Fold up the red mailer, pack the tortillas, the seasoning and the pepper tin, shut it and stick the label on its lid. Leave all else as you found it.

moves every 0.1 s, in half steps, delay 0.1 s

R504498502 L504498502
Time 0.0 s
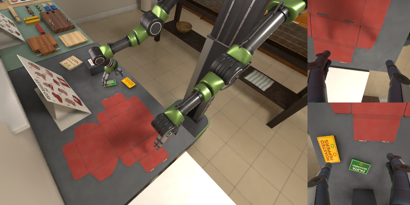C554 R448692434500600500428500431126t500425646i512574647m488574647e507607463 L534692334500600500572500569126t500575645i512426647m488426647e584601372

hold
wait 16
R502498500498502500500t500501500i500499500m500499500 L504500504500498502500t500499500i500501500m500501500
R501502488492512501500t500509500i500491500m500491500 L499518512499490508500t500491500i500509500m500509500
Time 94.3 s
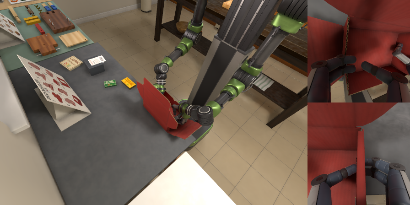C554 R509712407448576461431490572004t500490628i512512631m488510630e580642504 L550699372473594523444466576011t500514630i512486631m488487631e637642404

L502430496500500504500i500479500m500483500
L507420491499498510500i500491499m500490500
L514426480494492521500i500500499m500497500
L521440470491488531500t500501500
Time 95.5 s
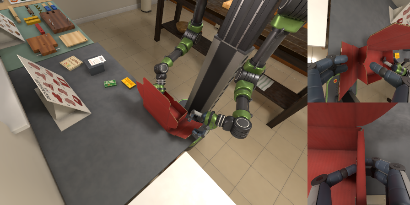C554 R509712407448576461431490572004t500490628i512512631m488510630e580642504 L565680344435575510451448570045t500532630i512469630m488469630e643643407

L549558408501492510500
L533578430501492510500
L516590460499494508500
L501592490
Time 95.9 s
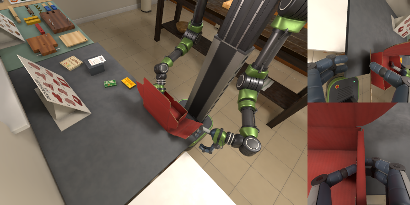C554 R509712407448576461431490572004t500490628i512512631m488510630e580642504 L573691328429570508452444567045t500532630i512469630m488469630e641641394

L489570511498498504500
L479540526500502504500
L473506533503504506500
L470482537505508508500
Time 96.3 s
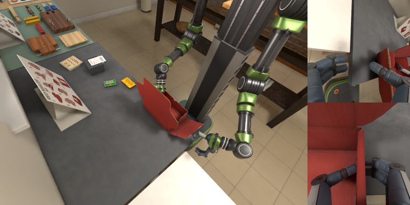C554 R509712407448576461431490572004t500490628i512512631m488510630e580642504 L571703330427568508454442567045t500532630i512469630m488469630e640640390

L466466540505510510500
L462462544507510509500
L459464551507512507500
L453470555507514505500
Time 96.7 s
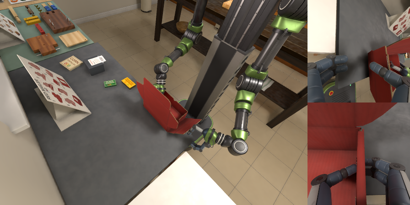C554 R509712407448576461431490572004t500490628i512512631m488510630e580642504 L565697337424563515461437567045t500532630i512469630m488469630e639641392

Ri500490496 L454478557506516503500
L458490557506518503500
L462498556507518505500
L463500554507518505500
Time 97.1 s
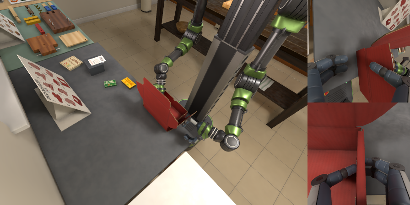C554 R509712407448576461431490572004t500490628i512512631m488510630e580642504 L557694347425561525469434568045t500532630i512469630m488469630e638641395

L465504554507518505500
L467508554505520506500
L469514553502520504500
L471518551498516502500
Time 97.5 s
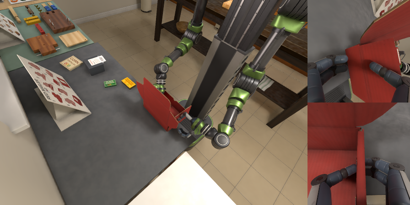C554 R509712407448576461431490572004t500490628i512512631m488510630e580642504 L551695357426557536479431569045t500532629i512469630m488469630e635640393

L473518547490510497500
L476518543477500492500
L481514534469492487500
L488510521464484484500t500503501
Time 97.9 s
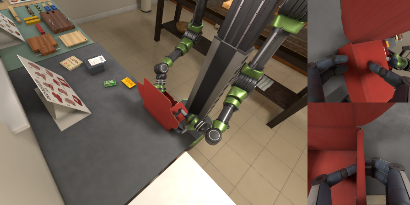C554 R509712407449576461431490571004t500490628i512512631m488510630e580642504 L546698364429562534481437575043t500530629i512469630m488469630e634641395

L491506511462478482500t500503501
L493508507462476482500t500502501
L492512501462474484500
L489518495462474486500t500500501
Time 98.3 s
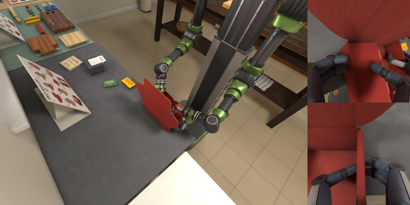C554 R509712407448576461431490572004t500490628i512512631m488510630e580642503 L544700366434575510466458584046t500533629i512469630m488469630e641643407

L491526491463474490500
L499534490463474492500
L505536493463474490500t500499500
L510532495465474488500t500498500
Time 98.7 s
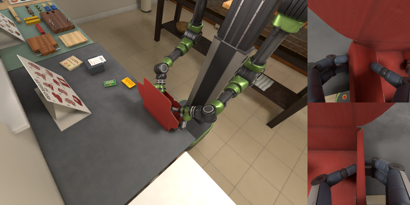C554 R509712407448576461431490572004t500490628i512512631m488510630e580642503 L544705363440578483450480584047t500534630i512469630m488469630e647643413

L508528497464482486500
L508528499466494485500t500498500
L504522500475502489500t500498500
L504514500485502493500t500498500
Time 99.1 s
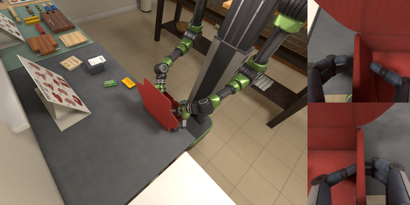C554 R509712407448576461431490572004t500490628i512512631m488510630e580642503 L545710362450577461441503581046t500533630i512469630m488469630e652642417

hold
hold
hold
L502500500498502500500i500505500m500505500
L504500502496502498500i500512500m500512500
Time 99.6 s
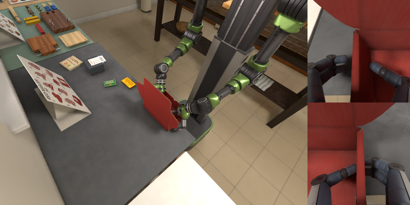C554 R509712407448576461431490572004t500490628i512512631m488510630e580642503 L545711362451576458442507581045t500532630i512469630m488469630e652642417

L504498502494502499500i500512500m500512500
L504496502494504499500t500497499i500498500m500498500
L504494500494504499500
L504494498494504499500t500492498i500497499m500498499
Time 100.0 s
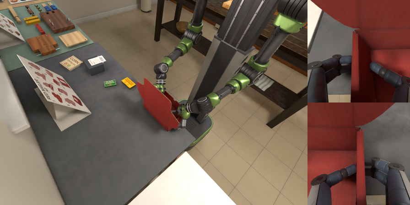C554 R509712407449576461431490572004t500489628i512512631m488510630e580642504 L546711362451575457443510582036t500532630i512479630m488479631e653642417

L504494498496504496500
L504494498496504496500i500503500
L502492498496504496500t500496499m500501500
L502492496496504498500
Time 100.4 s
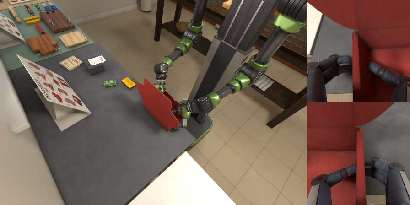C554 R509712407449576461431490571004t500489628i512512631m488510630e580642503 L547710362451575456445513583034t500527629i512476630m488476630e653642417

hold
hold
hold
L502498498502498502500t500495498i500501499m500501500
Lt500489495i500505498m500505498
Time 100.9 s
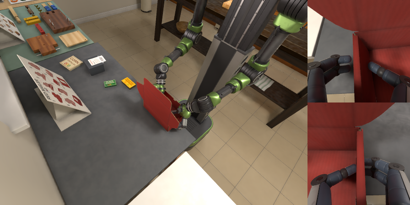C554 R509712407449576461431490571004t500489628i512512631m488509630e580642503 L547709362451574455447515583034t500528630i512477630m488476630e653642417

L500498500504496504500t500483492i500509496m500509496
L500498500504494504500t500483491i500510496m500510496
L500498498504494504500t500484492i500509497m500509497
L502496496504494504500t500485493i500507498m500506499
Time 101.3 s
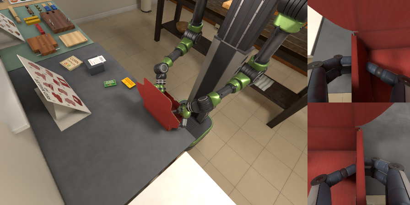C554 R509712407449576460431491571004t500489628i512511631m488509629e580642503 L547709362451575456445513583020t500521627i512483627m488484627e654642418

L504496496505496506500i500508498m500505500
L504496496507494505500t500485493i500509497m500505499
hold
L502498496504494504500m500505498
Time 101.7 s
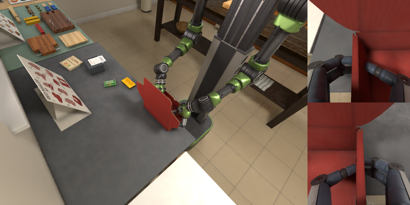C554 R509712407449576460431491571004t500489628i512511631m488509629e580642503 L547709362450575456442509581017t500520627i512484628m488487627e654642418

L502498496505494506500
L502498496507494505500m500506497
Rt500512492i500492495 L502498496507496505500
L502496498506496503500
